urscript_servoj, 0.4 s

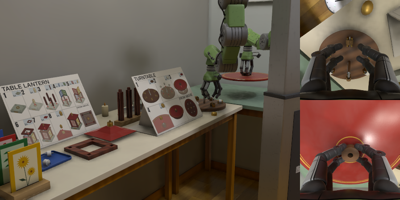R joints 25 10 49 43 135 126 0, 535 -409 166, 0 0 -100, -36 93 0, 17, tips 20 -15 145, 18 18 145, -18 20 145, -18 -18 145. L joints -29 -9 35 75 136 125 66, 420 7 85, 0 0 -100, 17 99 0, 36, tips 19 26 147, 18 -26 147, -18 -26 147, -18 26 147. Torso joints 832. Base. Camera -1042 1330 514, 83 -51 -22, -53 -85 -2
servoj([0.4323, 0.1734, 0.8470, 0.7473, 2.3619, 2.1983, -0.0053]) # right
rq_move(221) # right
set_thumb([0.020, -0.015, 0.145]) # right
set_index([0.018, 0.018, 0.145]) # right
set_middle([-0.018, 0.020, 0.145]) # right
set_ring([-0.018, -0.018, 0.145]) # right
servoj([-0.5107, -0.1613, 0.6144, 1.3008, 2.3775, 2.1790, 1.1460]) # left
rq_move(182) # left
set_thumb([0.019, 0.026, 0.147]) # left
set_index([0.018, -0.026, 0.147]) # left
set_middle([-0.018, -0.026, 0.147]) # left
set_ring([-0.018, 0.026, 0.147]) # left
set_torso([0.832])
set_base([0.000, 0.000, 0.0000])

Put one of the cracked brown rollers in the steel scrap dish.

servoj([0.4321, 0.1707, 0.8540, 0.7483, 2.3576, 2.2055, -0.0095]) # right
rq_move(252) # right
set_thumb([0.017, 0.015, 0.128]) # right
set_index([0.023, -0.026, 0.116]) # right
set_middle([-0.014, -0.025, 0.114]) # right
set_ring([-0.013, 0.026, 0.115]) # right
servoj([-0.5110, -0.1539, 0.5994, 1.2955, 2.3900, 2.1579, 1.1588]) # left
set_ring([-0.018, 0.026, 0.146]) # left
set_base([0.000, 0.000, -0.0003])
